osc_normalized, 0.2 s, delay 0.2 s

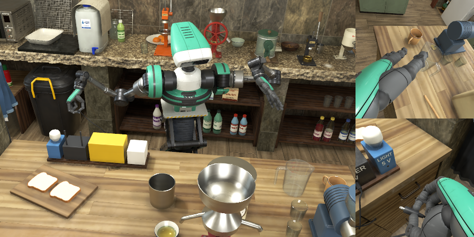R 147 -645 119, 44 32 -84, 33 -93 -18, 1, tips 18 35 106, 19 56 108, 6 46 62, -10 43 55, -22 43 50. L 500 287 334, 63 -50 -58, -38 -86 34, 48, tips 69 -87 87, 34 -144 97, 5 -157 98, -23 -148 94, -49 -123 83. Base. Camera 1955 -391 1209, -83 15 -54, 16 99 3

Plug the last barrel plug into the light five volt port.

[0.115, -0.071, -0.046, 0.172, 0.017, -0.120, 0.99, 0.000, 0.000, 0.000, 0.000, 0.000, 0.000, 0.000, 0.000, 0.000, 0.000, 0.000, 0.000, -0.002, -0.006, 0.007, 0.000, 0.000, 0.000, 0.000, 0.000, 0.000, 0.00, 0.000, 0.000, 0.000, 0.000, 0.000, 0.000, 0.000, 0.000, 0.000, 0.000, 0.000, 0.000, 0.000, 0.000, 0.000, 0.000, 0.000, 0.000]
